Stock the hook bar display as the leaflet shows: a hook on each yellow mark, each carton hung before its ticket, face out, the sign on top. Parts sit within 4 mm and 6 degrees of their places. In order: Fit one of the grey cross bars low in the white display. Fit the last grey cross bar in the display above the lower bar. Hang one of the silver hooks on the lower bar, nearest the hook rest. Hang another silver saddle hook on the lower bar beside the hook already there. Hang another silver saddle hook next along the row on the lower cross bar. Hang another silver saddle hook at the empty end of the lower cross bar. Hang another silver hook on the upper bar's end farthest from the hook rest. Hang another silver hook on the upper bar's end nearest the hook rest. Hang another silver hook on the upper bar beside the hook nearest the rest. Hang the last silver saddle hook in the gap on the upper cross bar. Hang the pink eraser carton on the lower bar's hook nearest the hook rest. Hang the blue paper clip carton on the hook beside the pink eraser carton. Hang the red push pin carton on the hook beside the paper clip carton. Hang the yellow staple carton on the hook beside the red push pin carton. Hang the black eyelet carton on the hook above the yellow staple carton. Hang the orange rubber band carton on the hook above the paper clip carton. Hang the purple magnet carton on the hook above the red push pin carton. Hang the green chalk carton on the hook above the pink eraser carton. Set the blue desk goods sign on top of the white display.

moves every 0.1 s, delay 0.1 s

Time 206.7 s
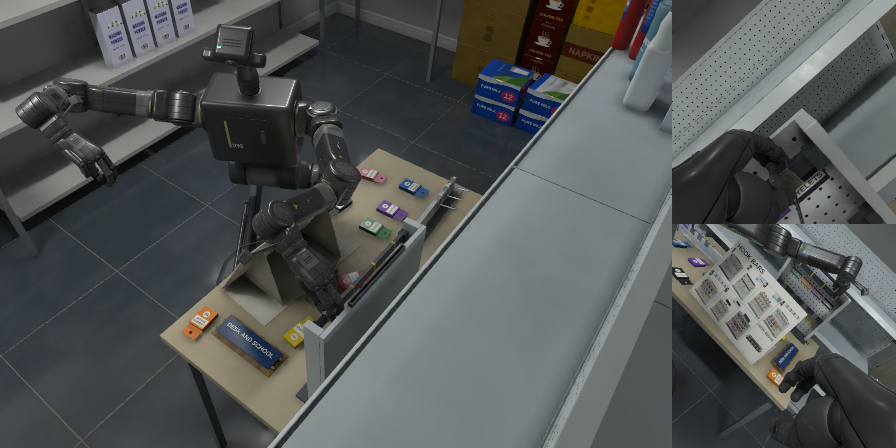C544 R342727530508600497591492458030t515537624i521583625m500583626r491533567l481534561e300711607 L492733427526593475435536567025t517452620i523410627m503414627r490467567l480466560e502723521

Lt498510503i500497500m500495498
Lt500506502i500501500
Lt502502501m500495498
L502502501t504498499m500494499
Lt505495498m500493500
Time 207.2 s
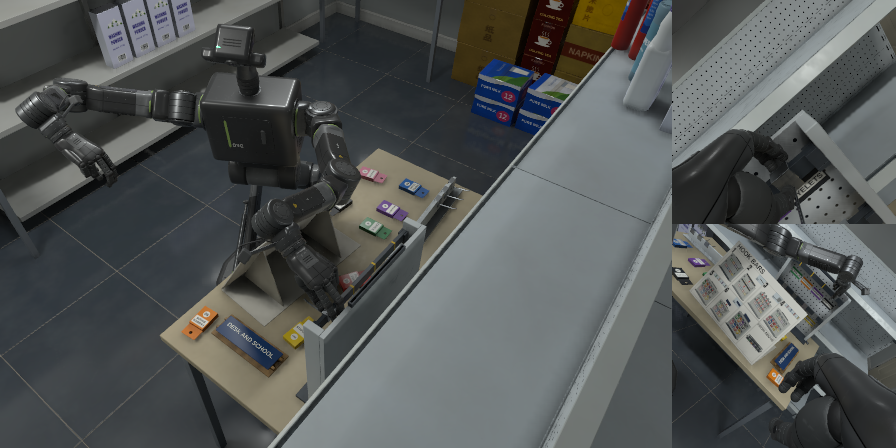C544 R342726530508600497591492458030t515537624i521583625m500583626r491533567l481534561e300711607 L492733427526593475435536567030t516454621i523406626m503412625r490467567l480466560e502723521

Lt505493497m500495501
Lt501495498m500498501
Lt498501501m500500502
Lt496504502m500502502
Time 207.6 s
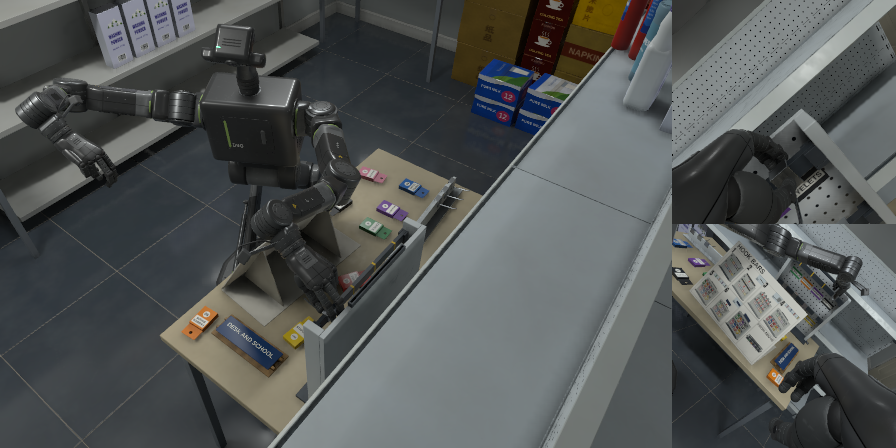C544 R342727530508600497591492458030t515537624i521583625m500583626r491533567l481534561e300711607 L491733427526593475435536567024t522448618i523407626m503410625r490467567l480466560e502724521

L502495501
L500486503m499500501
L494480507m499498499
L484480514m500498498
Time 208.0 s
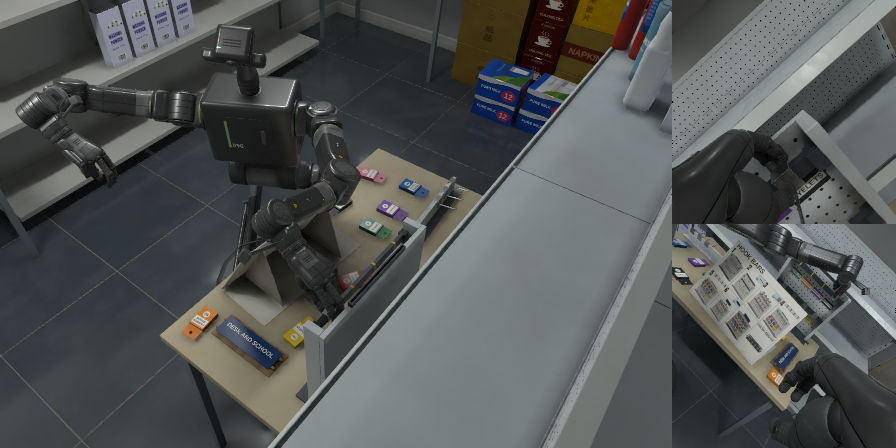C544 R342727530508600497591492458030t515537624i521583625m500583626r491533567l481534561e300711607 L492732427526593476435536567027t518451620i523407626m503412627r490467567l480466560e501722521

L480476522500503499500t500498500i499499500
L484468528500508498500t500497499i499499499m501499499
L495461531500513496500m501500500
L507460533500517493500t500498499i499499499
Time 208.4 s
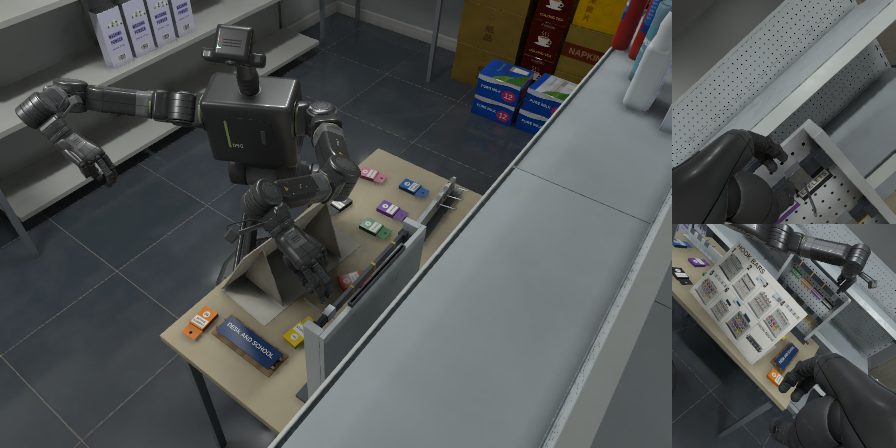C544 R342727530508600497591491458030t515537624i521583625m500583626r491533567l481534561e300711607 L485722434526593474439537570027t518450620i522406626m503410625r490467567l480466560e502719521

L518467534500518491500t500498500e543494513
L527475535499519490500e552500518
L533486535499518490500t500499500e556505523
L537496535499517489500
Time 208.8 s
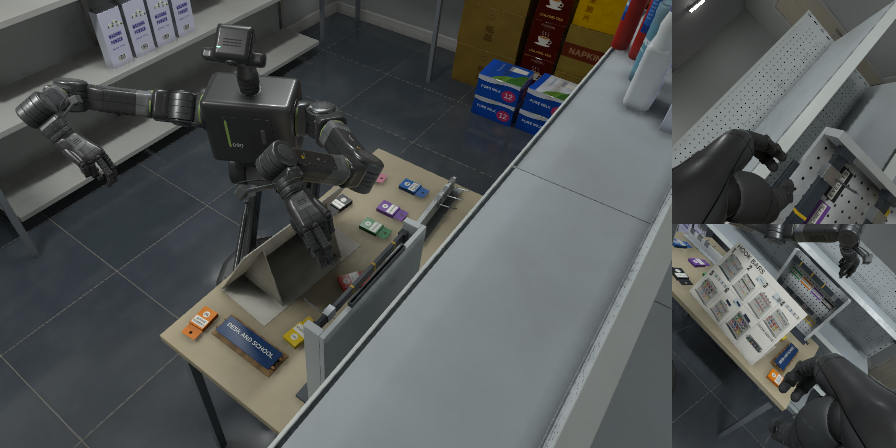C544 R342726530508600497591491458030t515537624i521583625m500583626r491533567l481534561e300711607 L490709447529589466462543582025t518448619i521405625m504411626r490467567l480466560e519717526

L539505535498517488500
L540513537498517488500
L540519537498516488500
L538524538498516488500
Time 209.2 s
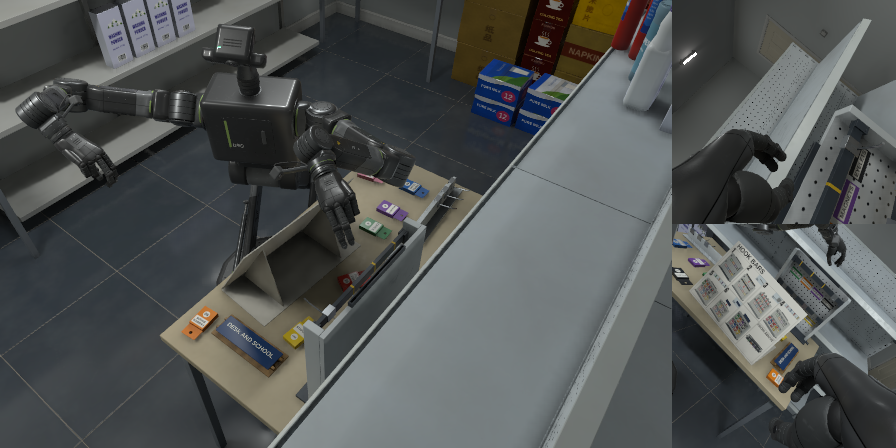C544 R342726530508600497591491458030t515537624i521583625m500583626r491533567l481534561e300711607 L505710461534583456489550586024t518447619i521405625m504411626r490467567l480466560e542724539

L533529539498516487500
L528532540498516487500
L521534541498516488500
L514535542499517489500
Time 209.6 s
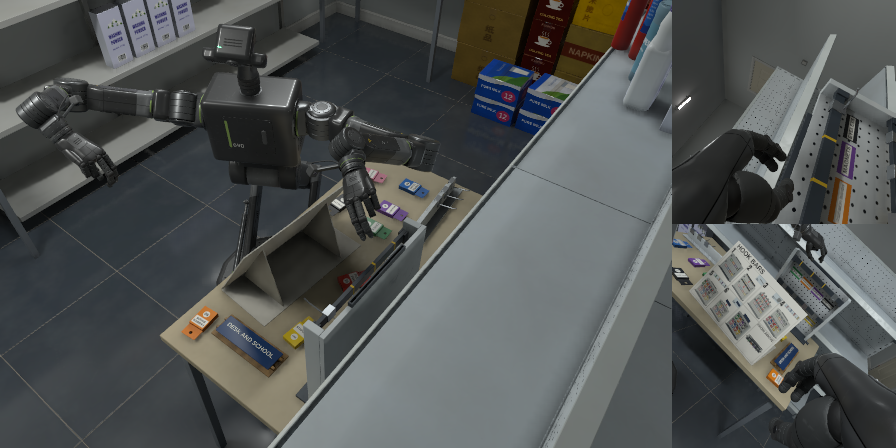C544 R342726530508600497591492458030t515537624i521583625m500583626r491533567l481534561e300711607 L518721475538575445517552584024t518447619i521405625m504411626r490467567l480466560e562730564

L506533541500516491500
L499527535501513493500
L496518524501509495500
L497509511
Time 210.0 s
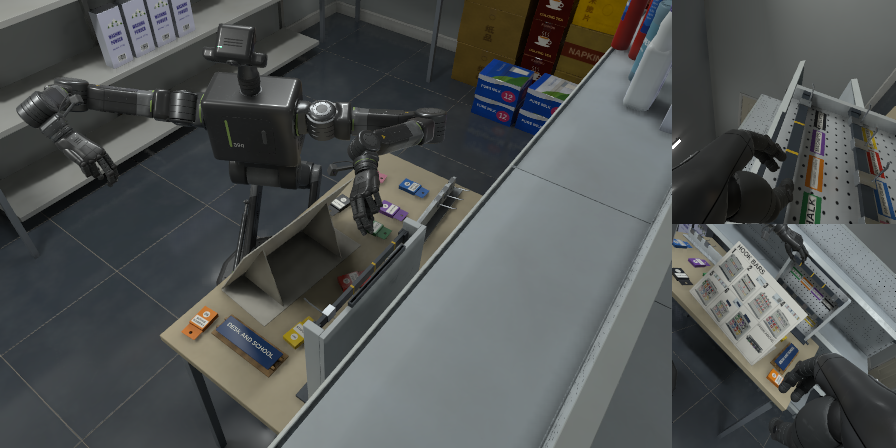C544 R342726530508600497591492458030t515537624i521583625m500583626r491533567l481534561e300711607 L522733491535569437541549577024t518447619i521405625m504411626r490467567l480466560e571727593

hold
hold
hold
L500499499500501500500
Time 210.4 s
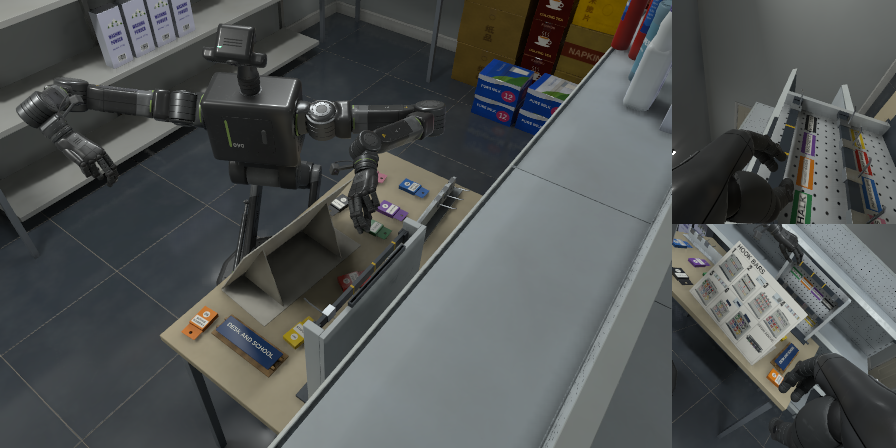C544 R342726530508600497591492458030t515537624i521583625m500583626r491533567l481534561e300711607 L521736494534569436545548575024t518447619i521405625m504411626r490467567l480466560e571726597

hold
L500499500500500500500 B496502500
B486507501
B473515502
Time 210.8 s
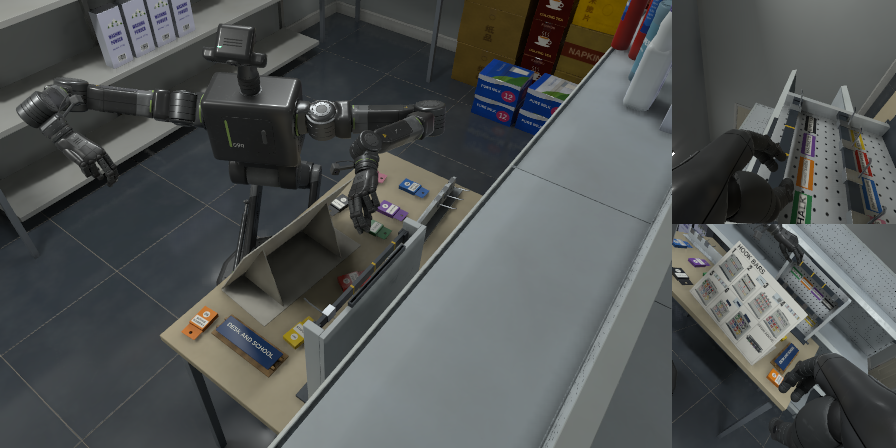C544 R342727530508600497591492458030t515537624i521583625m500583626r491533567l481534561e300711607 L521736494534569436546548575024t518447619i521405625m504411626r490467567l480466560e571726598

L504498505 B461521502
B453525502
B451526502
B455524503
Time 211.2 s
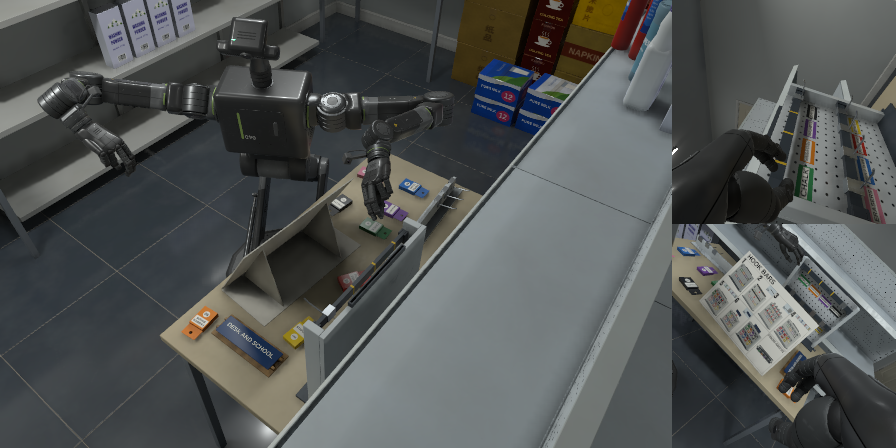C544 R353726544508600497591492459030t515537624i521583625m500583626r491533567l481534561e311711621 L532735508535569436545548575024t518447619i521405625m504411626r490467567l480466560e582726614

B464519502
B477513501
B491505500
hold
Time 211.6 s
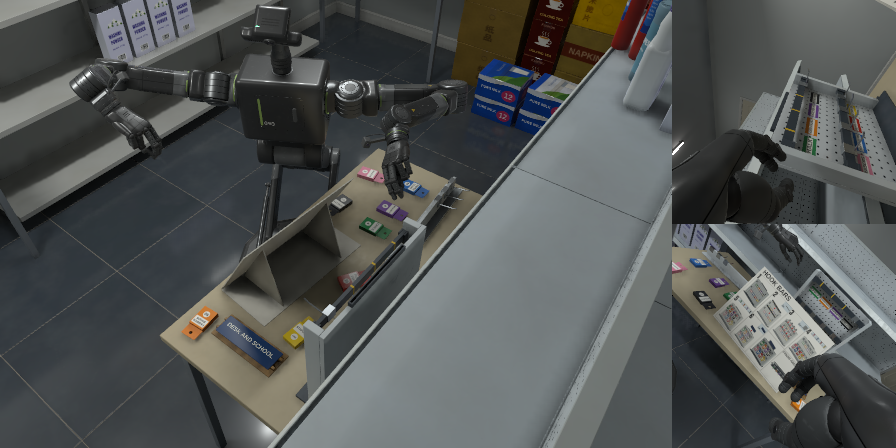C544 R366726559507600496591492460030t515537624i521583625m500583626r491533567l481534561e322711634 L545735525534568436545548575024t518447619i521405625m504411626r490467567l480466560e593726628

hold
hold
hold
hold
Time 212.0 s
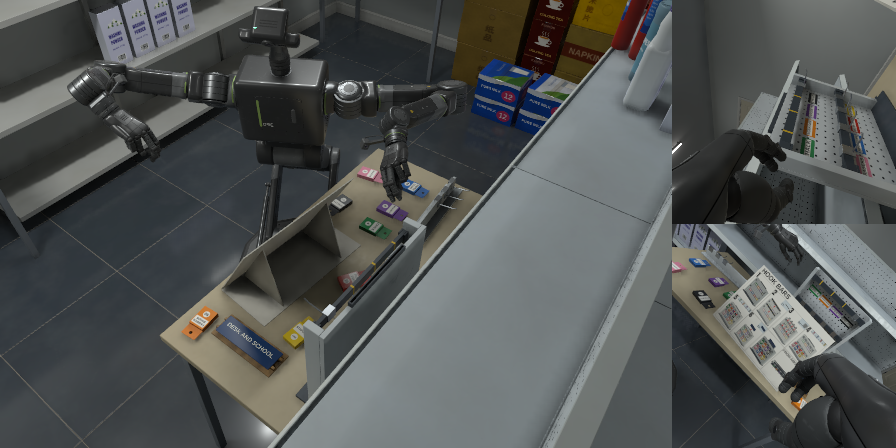C544 R364727557508600497591492459030t515537624i521583625m500583626r491533567l481534561e322711634 L543736523535569436545547576024t518447619i521405625m504411626r490467567l480466560e593726628

hold
hold
hold
L503508505501504496500
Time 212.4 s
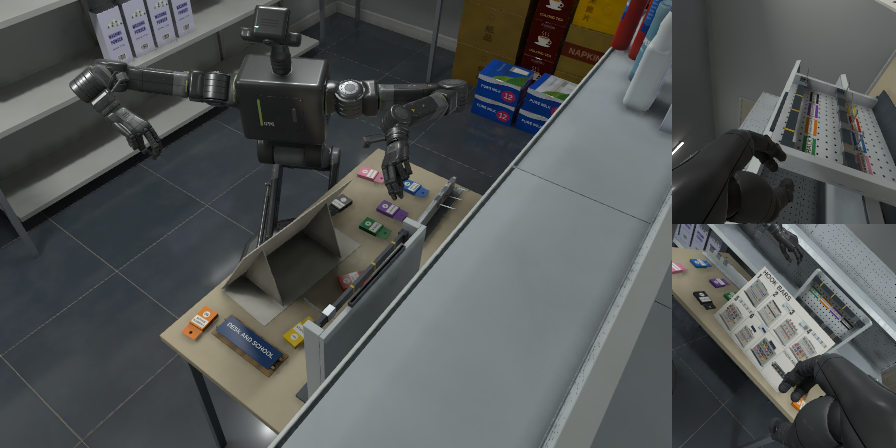C544 R365726558508600497591492460030t515537624i521583625m500583626r491533567l481534561e322711634 L544735524535569436545548576024t518447619i521405625m504411626r490467567l480466560e593726628

L507517511502508492500
L511525517502512489500
L510528520502514488500
L510530522502516487500
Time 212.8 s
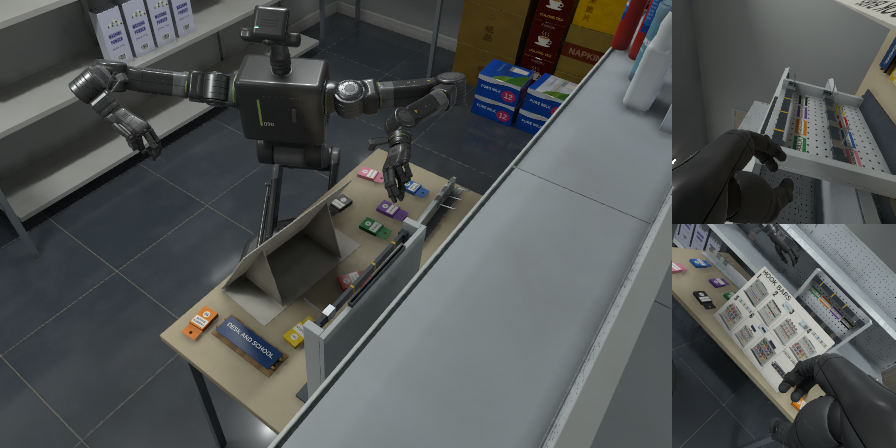C544 R365726558508600497591492460030t515537624i521583625m500583626r491533567l481534561e322711634 L546741527535567434555542572024t518447619i521405625m504411626r490467567l480466560e592723637

L509530522502517488500
L509528521503518488500
L508526520504518489500
L508524520505518490500
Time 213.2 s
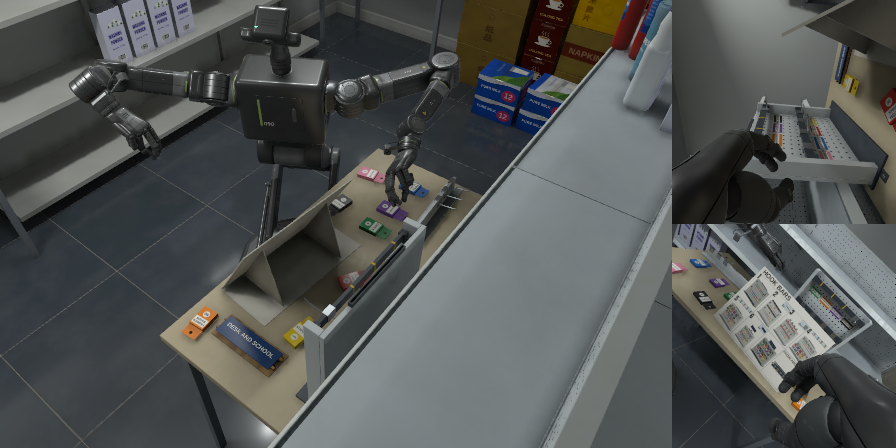C544 R365726558508600497591492460030t515537624i521583625m500583626r491533567l481534561e322711634 L550753536531563428577529558024t518447619i521405625m504411626r490467567l480466560e589714652

L509523519506518491500
L509521518507517492500
L509520518508518493500
L509519518509518494500
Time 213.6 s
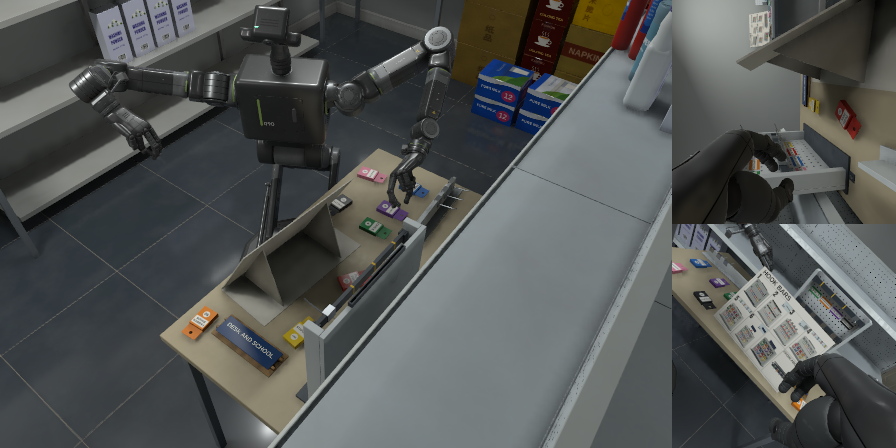C544 R365726558508600497591492460030t515537624i521583625m500583626r491533567l481534561e322711634 L553762544522564427591514539024t518447619i521405625m504411626r490467567l480466560e581694652

L510518517510518494500
L511517517511518494500
L512516516511518495500
L513515516512517495500
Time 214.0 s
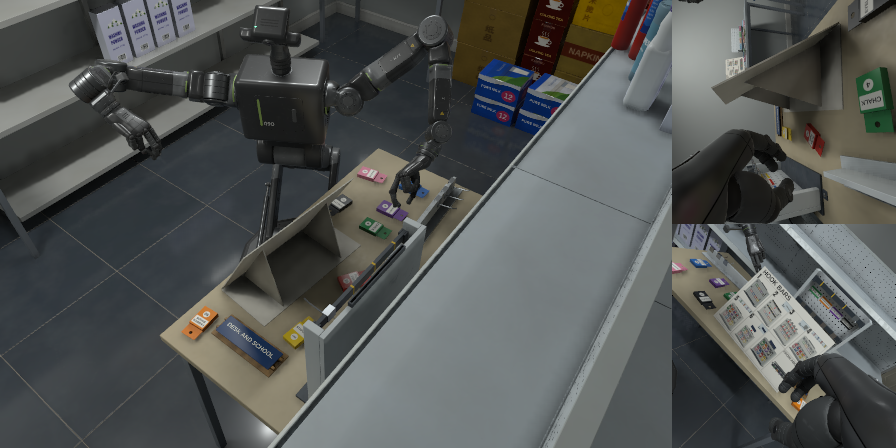C544 R365726558508600497591492460030t515537624i521583625m500583626r491533567l481534561e322711634 L557770551510572431599502516024t518447619i521405625m504411626r490467567l480466560e575681641

L514514515512517496500
L514513515512517496500
L514513515512516497500
L515513515513516497500
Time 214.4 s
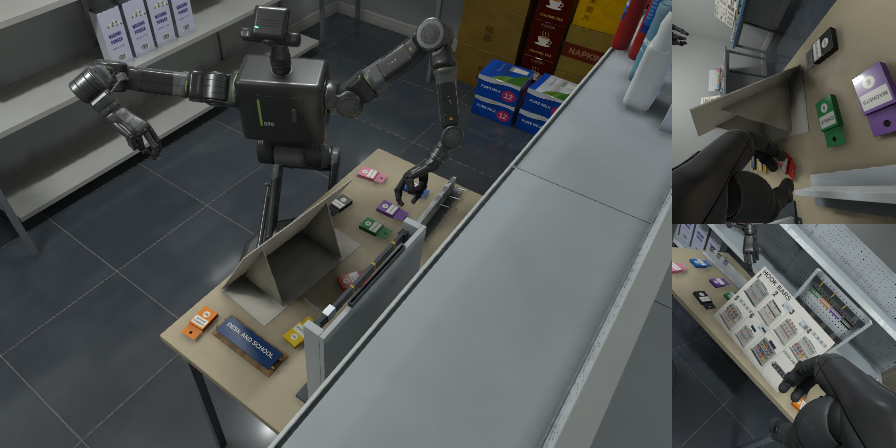C544 R365726558508600497591492460030t515537624i521583625m500583626r491533567l481534561e322711634 L562776558499582443600495492024t518447619i521405625m504411626r490467567l480466560e573677630

L516512514514516498500
L516511513514516499500
L517510513513516500500
L518510513513516500500
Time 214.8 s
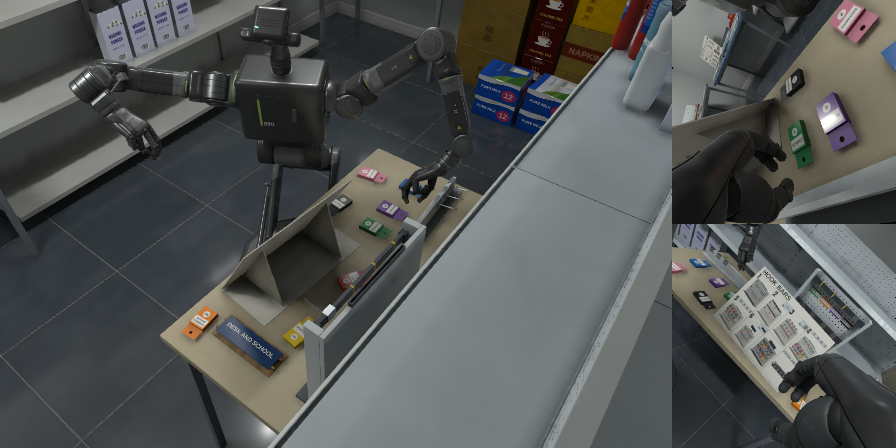C544 R365726558508600497591492460030t515537624i521583625m500583626r491533567l481534561e322711634 L568781564491591460595496469024t518447619i521405625m504411626r490467567l480466560e573678618

L519510513514516500500
L519509513515515501500
L520509513514515503500
L522508513514515504500e507525476
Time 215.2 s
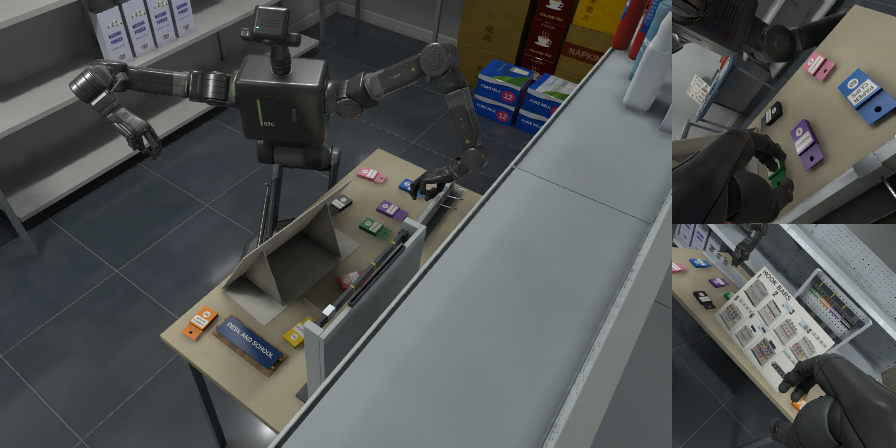C544 R365726558508600497591492460030t515537624i521583625m500583626r491533567l481534561e322711634 L575786570483597480586505449024t518447619i521405625m504411626r490467567l480466560e575685608

L523508513514514504500e506527476
L524507513514514505500e507530478
L523507512514514506500e508534480
L521505511512512506500e506531482
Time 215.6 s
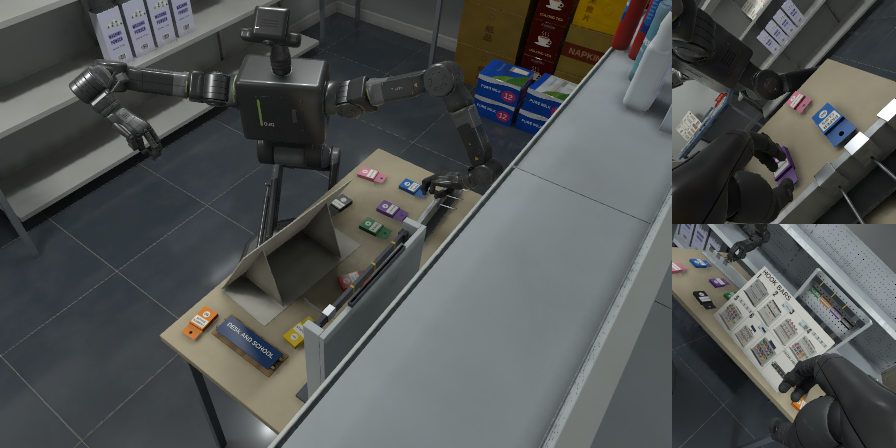C544 R365726558508600497591492459030t515537624i521583625m500583626r491533567l481534561e322711634 L584789577475597503573521435024t518447619i521405625m504411626r490467567l480466560e578696599

L517504509510508505500e504526487
L510502505506504503500
hold
L500499501
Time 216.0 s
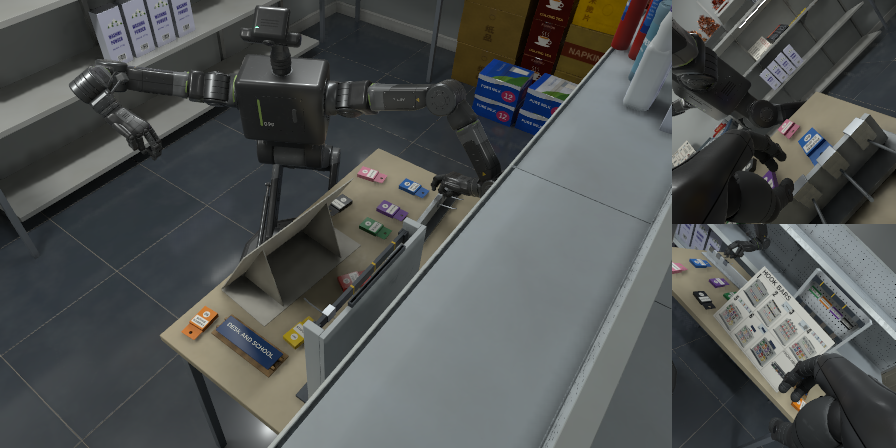C544 R365726558508600497591492460030t515537624i521583625m500583626r491533567l481534561e322711634 L591791581469593520563536431024t518447619i521405625m504411626r490467567l480466560e580706594

hold
hold
L497507500499501499500
L495514500
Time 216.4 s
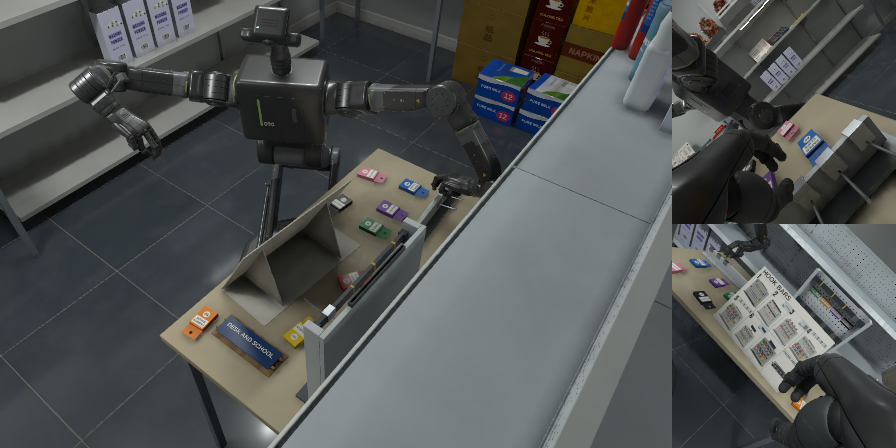C544 R365726558508600497591492460030t515537624i521583625m500583626r491533567l481534561e322711634 L591791581470593521563536431024t518447619i521405625m504411626r490467567l480466560e580706594

L495517500
L498516500
L499514501
L500513501
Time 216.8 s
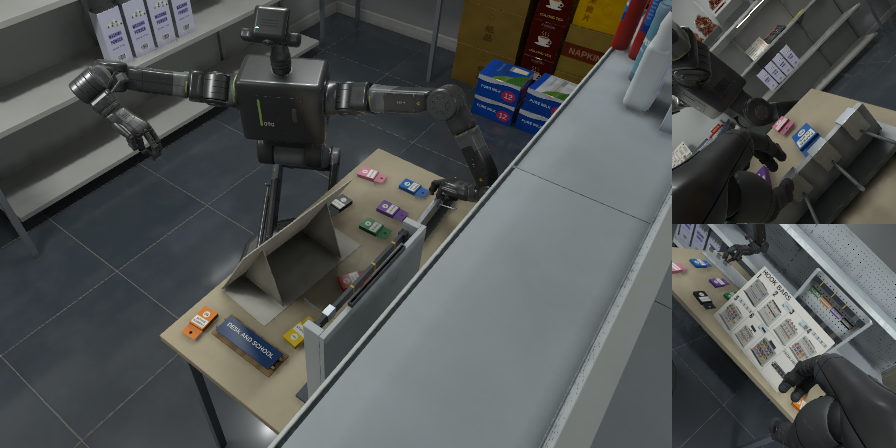C544 R365726558508600497591492460030t515537624i521583625m500583626r491533567l481534561e322711634 L590797581470593520562535430024t518447619i521405625m504411626r490467567l480466560e580710593

hold
L500503500
L499499500
hold
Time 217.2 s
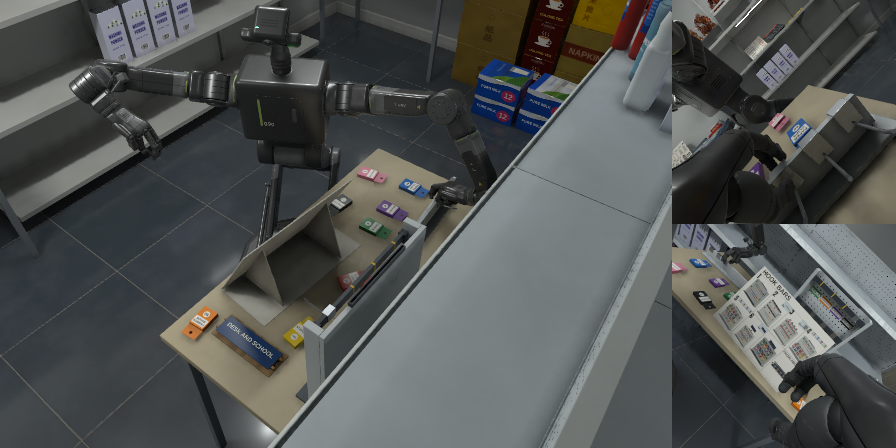C544 R365726558508600497591492460030t515537624i521583625m500583626r491533567l481534561e322711634 L590801581470593520562535430024t518447619i521405625m504411626r490467567l480466560e581712592

hold
Lt502491495i500510501m500508500
Li501510501
Lt501492495i501510501m500507500
Lt501493495i500510500m500507500
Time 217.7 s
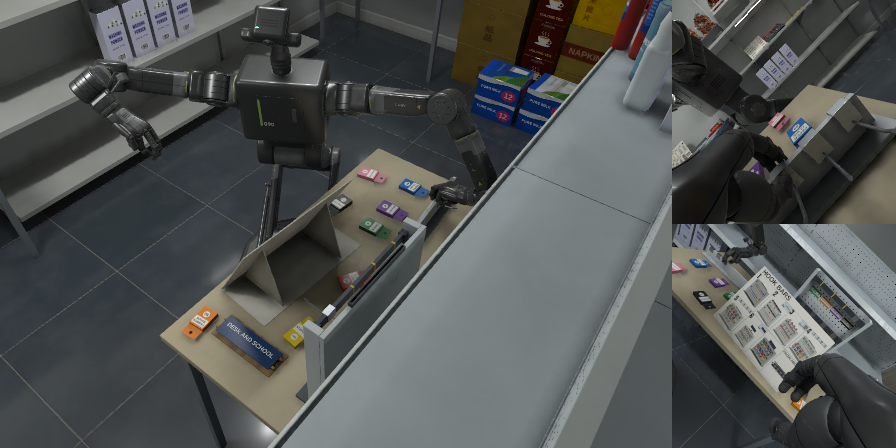C544 R365726558508600497591492460030t515537624i521583625m500583626r491533567l481534561e322711634 L590801581470593520562535430013t519443617i522413626m504417626r490467567l480466560e581712592

Lt500492495i500510500m500507500
Lt500491494i500510500
Lt500489493i500510500
Lt500487492
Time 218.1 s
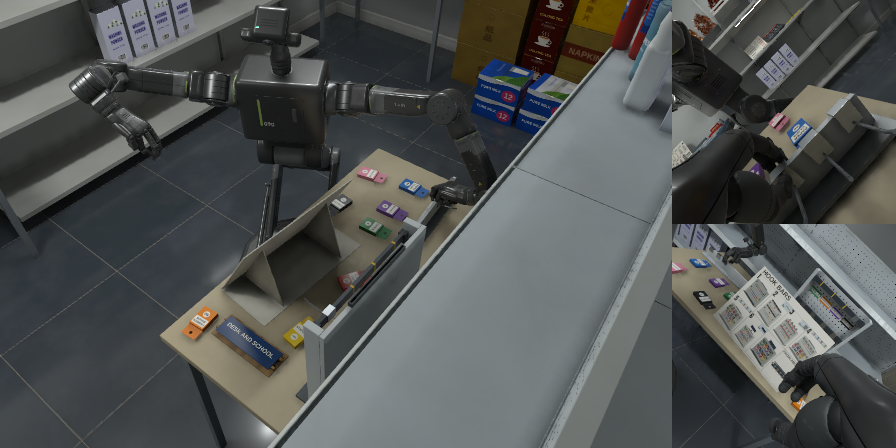C544 R365726558508600497591492460030t515537624i521583625m500583626r491533567l481534561e322711634 L590801581470593520562535430011t519443617i522416626m504420626r490467567l480466560e581712593

Lt500485491
Lt501483489
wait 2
L499487500
L499476500
L497470499499499500500
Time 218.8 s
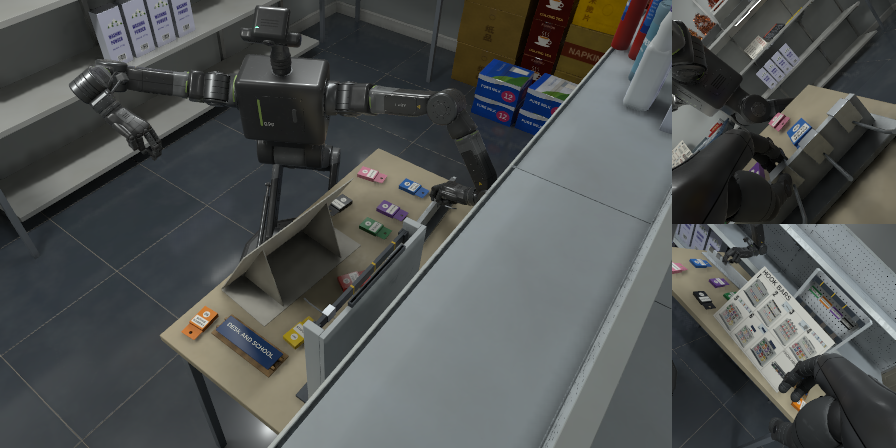C544 R365726558508600497591492460030t515537624i521583625m500583626r491533567l481534561e322711634 L590799581470593520562535430010t519442617i522415626m504419626r490467567l480466560e581711593

L493472498497497500500
L486478495493493501500
L480484492489490500500e497473517
L476488489486487500500e496472520
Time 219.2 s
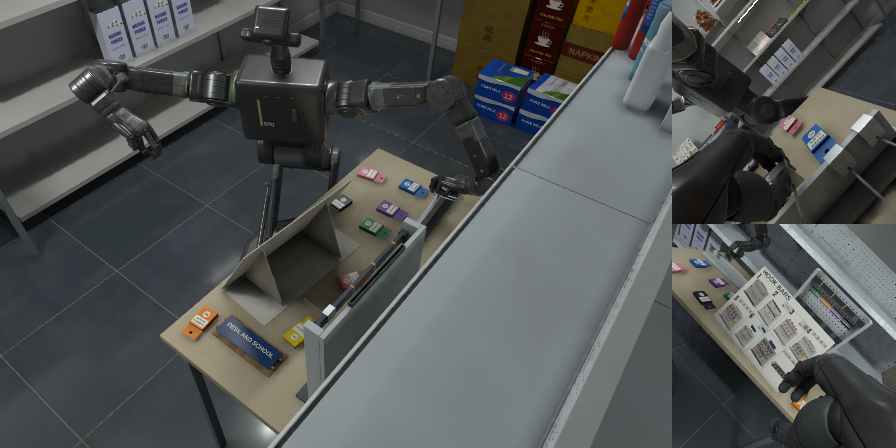C544 R365726558508600497591492460030t515537624i521583625m500583626r491533567l481534561e322711634 L587789579470594514565531431010t518442616i522415626m504418627r490467567l480466560e580702597

L474488488485486500500e495472522
L473488488485485501500e495474524
L473488488486485501500
L472487487486485500500
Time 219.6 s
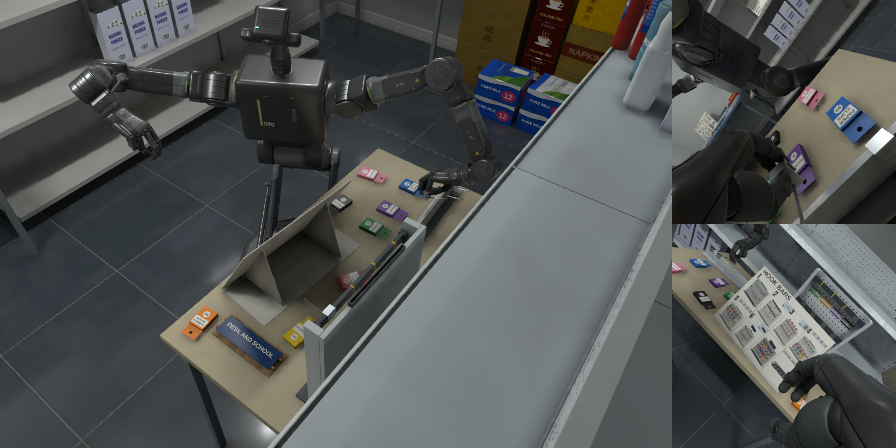C544 R365726558508600497591492460030t515537624i521583625m500583626r491533567l481534561e322711634 L577785574469595490577519440010t518442616i522415626m504418627r490467567l480466560e578691605

L472487486486485500500
L471487486486484501500
L471487485487484502500
L471487485487484502500
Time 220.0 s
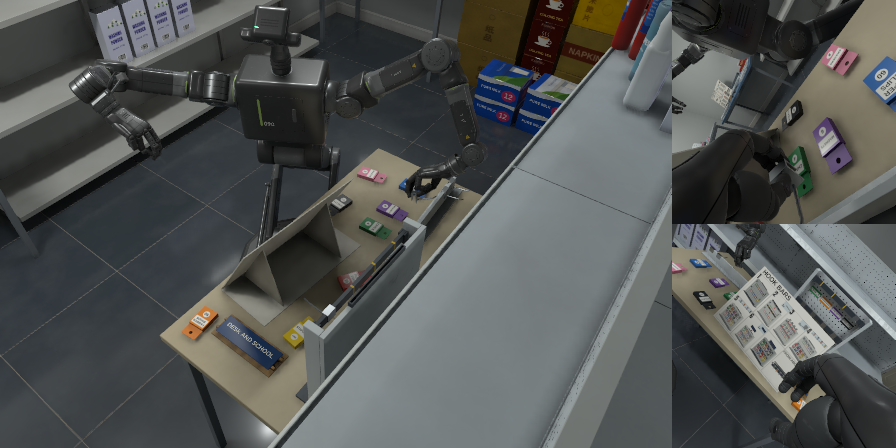C544 R365726558508600497591492460030t515537624i521583625m500583626r491533567l481534561e322711634 L566780567474590466589509455010t518442616i522415626m504418627r490467567l480466560e575682616

L471487484488484502500
L470486483489483503500
L470486482490482503500
L471486481490482504500
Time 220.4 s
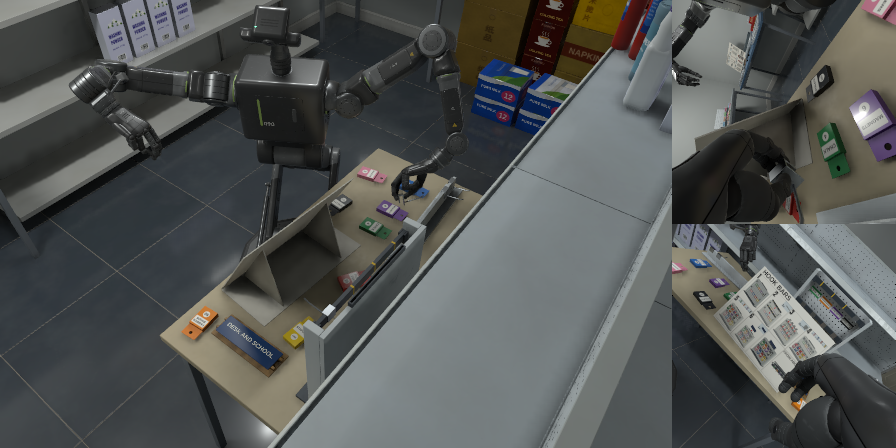C544 R365726558508600497591492460030t515537624i521583625m500583626r491533567l481534561e322711634 L555775560481582446597505475010t518442616i522415626m504418627r490467567l480466560e574678626

L472486480490482506500
L473485479491483507500e508511520
L475485478493483508500
L478485478494483509500
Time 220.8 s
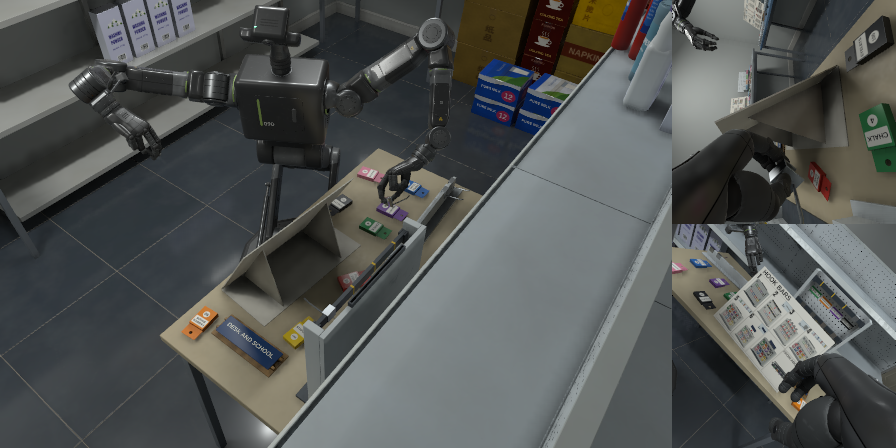C544 R365726558508600497591492460030t515537624i521583625m500583626r491533567l481534561e322711634 L544769552491574433599511499010t518442616i522415626m504418627r490467567l480466560e575680635

L481485477494482510500
L485485477494483510500
L488486478495484509500
L490489481497486508500
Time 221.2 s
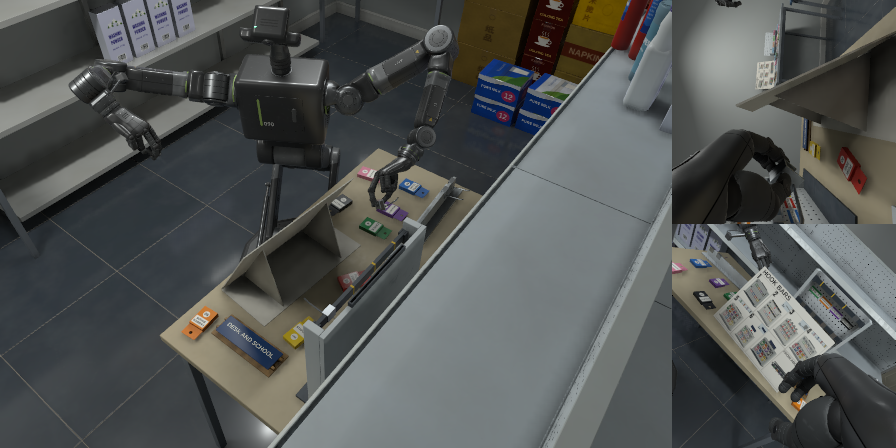C544 R365726558508600497591492460030t515537624i521583625m500583626r491533567l481534561e322711634 L537763543499568426595524521010t518442616i522415626m504418627r490467567l480466560e582692642

L492491485498489507500
L495492488498491505500
L496493489498493504500
L497493490499493504500
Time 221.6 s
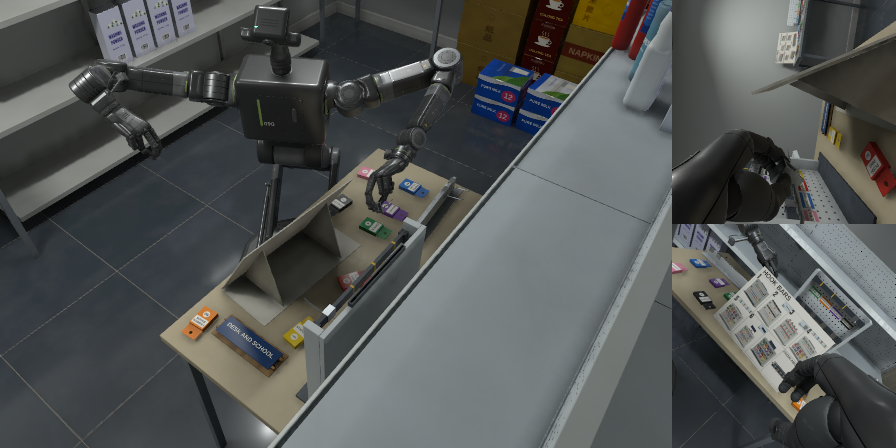C544 R365726558508600497591492460030t515537624i521583625m500583626r491533567l481534561e322711634 L534760537505565425587534535010t518442616i522415626m504418627r490467567l480466560e590712644

L496492489499492504500
L496491486499490505500
L495489483499489506500
L496488481499487507500
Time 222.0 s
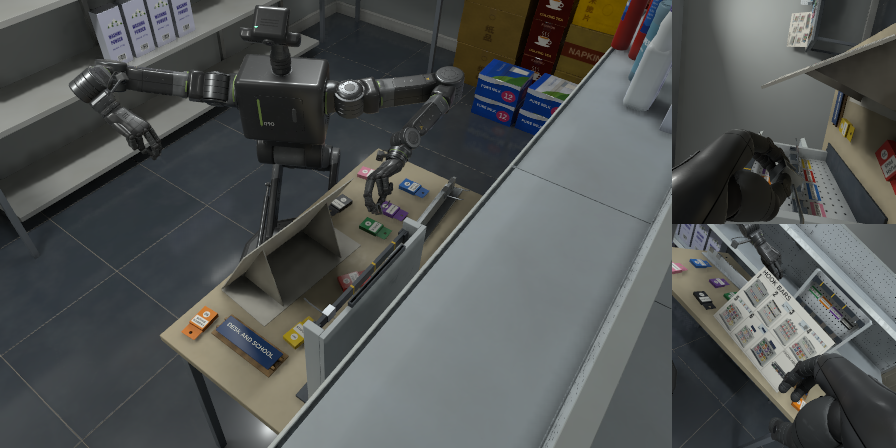C544 R365726558508600497591492460030t515537624i521583625m500583626r491533567l481534561e322711634 L532757532510565425581539544010t518442616i522415626m504418627r490467567l480466560e592726641

L496486479499485507500
L496485476499483507500
L496484475499482508500
L496483474500481509500
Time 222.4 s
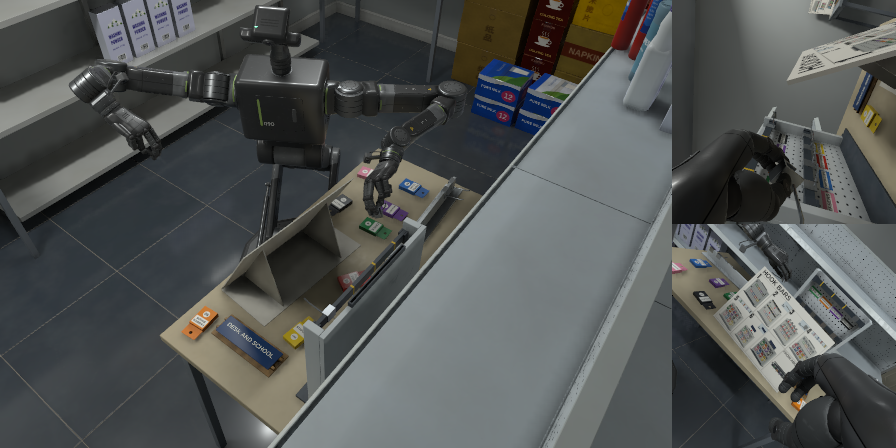C544 R365726558508600497591492460030t515537624i521583625m500583626r491533567l481534561e322711634 L531752524518566427567546558010t518442616i522415626m504418627r490467567l480466560e593731630

L496483474501481509500
L496483474502481508500
L496484474502480508500
L497484475502481508500e484488452
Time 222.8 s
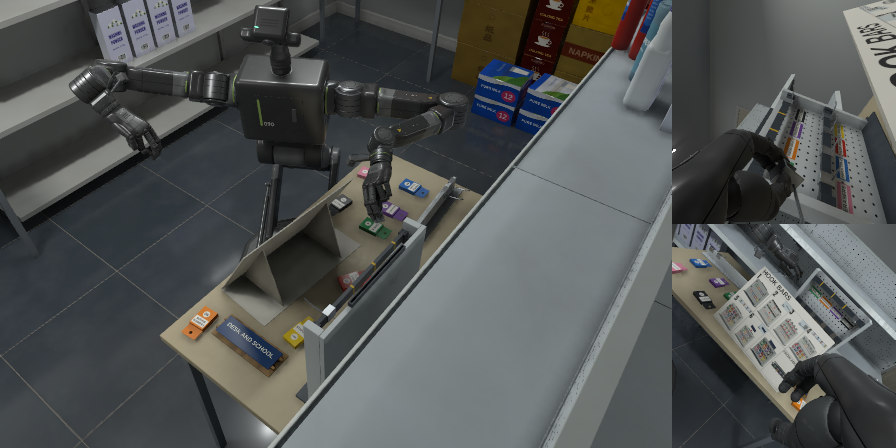C544 R365726558508600497591492460030t515537624i521583625m500583626r491533567l481534561e322711634 L530746514528569434544552573010t518442616i522415626m504418627r490467567l480466560e590730611

L497484475502481508500
L498483476502481509500
L497484476503482509500
L498484476503482509500
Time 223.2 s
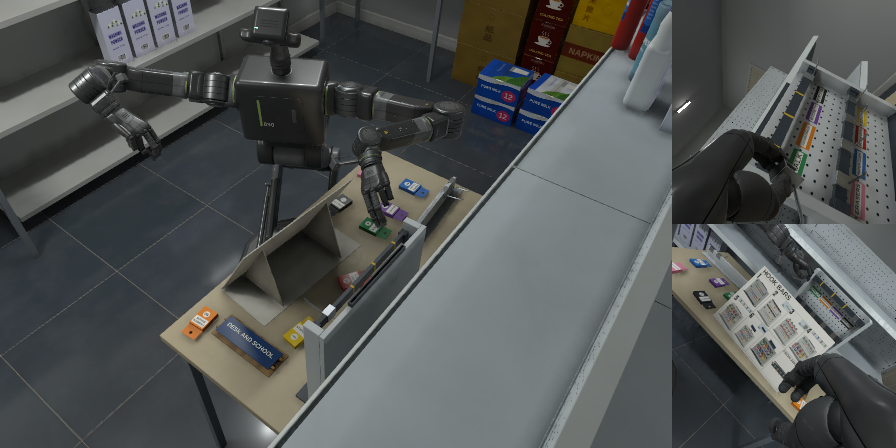C544 R365726558508600497591492459030t515537624i521583625m500583626r491533567l481534561e322711634 L529740504536575445517553583010t518442616i522415626m504418627r490467567l480466560e583725593

L498484476503482509500
L498484476503482510500
L498484477503482510500
L498484477503482510500
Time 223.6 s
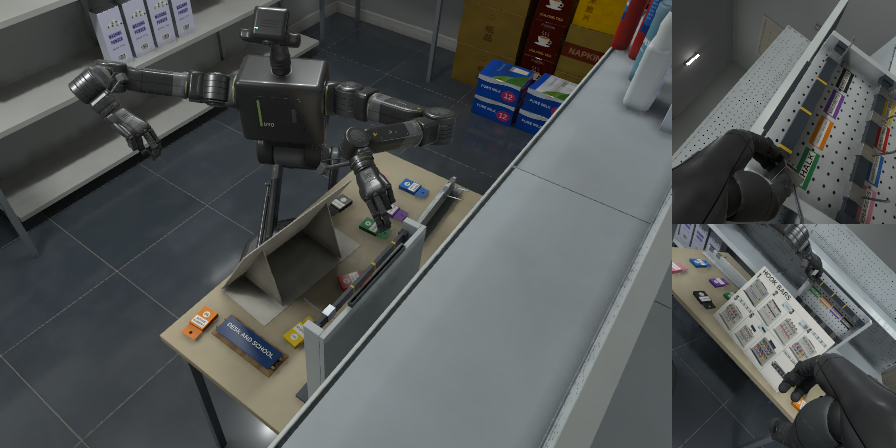C544 R365726558508600497591492460030t515537624i521583625m500583626r491533567l481534561e322711634 L528735495537582458488550586010t518442616i522415626m504418627r490467567l480466560e573721579

L499484478503482510500
L499484478502483510500
L499485479502483510500e471488480
L499487481502485509500e472487483
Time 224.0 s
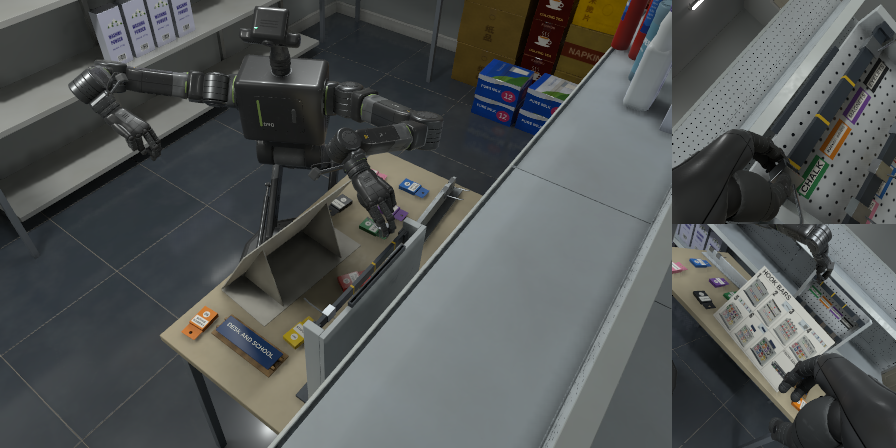C544 R365726558508600497591492460030t515537624i521583625m500583626r491533567l481534561e322711634 L527729486534589471461542582010t518442616i522415626m504418627r490467567l480466560e561716568

L499489485501488508500
L500493492500493505500
L501496497
hold
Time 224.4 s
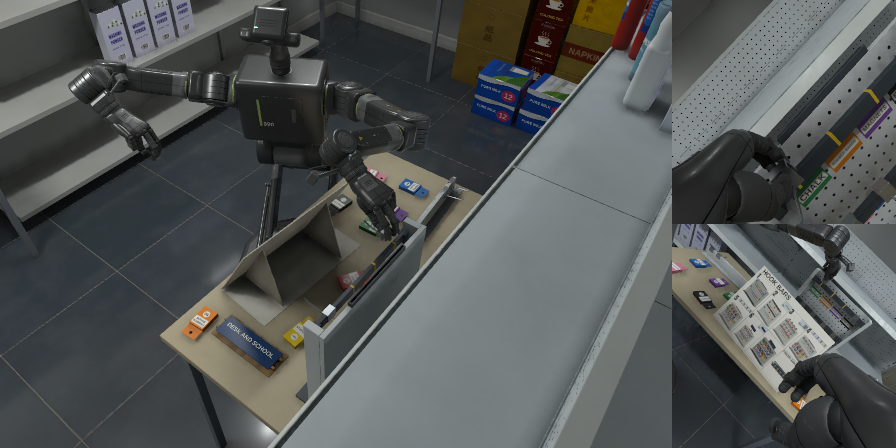C544 R364727558508600497591492460030t515537624i521583625m500583626r491533567l481534561e322711635 L526725480528593478443535575010t518442616i522415626m504418627r490467567l480466560e552712563

hold
hold
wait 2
L503500502
hold
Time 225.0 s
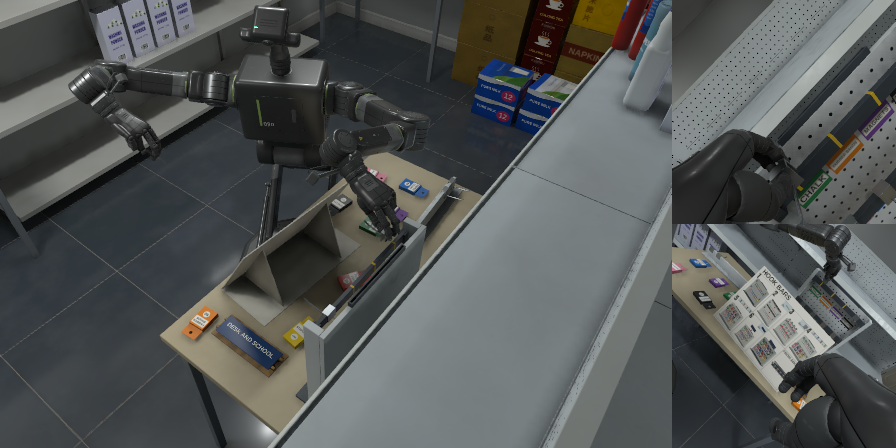C544 R365726558508600497591492460030t515537624i521583625m500583626r491533567l481534561e322711635 L526725479528593478443535574010t518442616i522415626m504418627r490467567l480466560e552712563

hold
hold
hold
L502499500500498500500
L504500498501497500500
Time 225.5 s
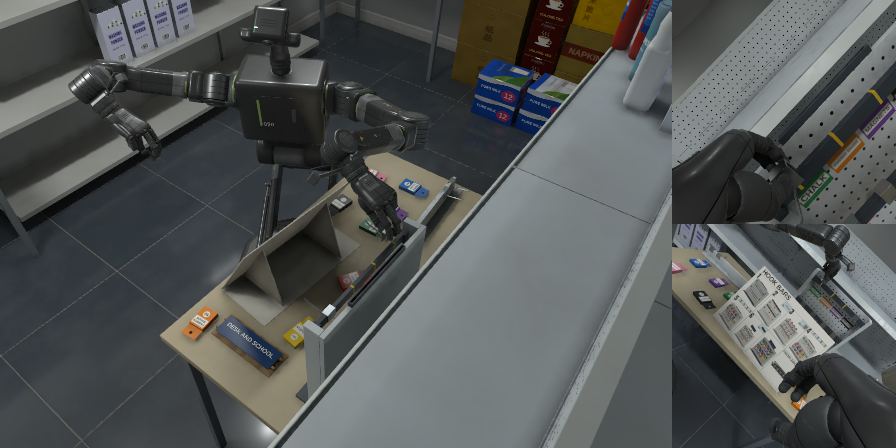C544 R365726558508600497591492460030t515537624i521583625m500583626r491533567l481534561e322711635 L527725480528593478443535574010t518442616i522415626m504418627r490467567l480466560e552713563

L505501497501496500500
L506501498500496500500
L506501498500496501500
L506501498500497501500
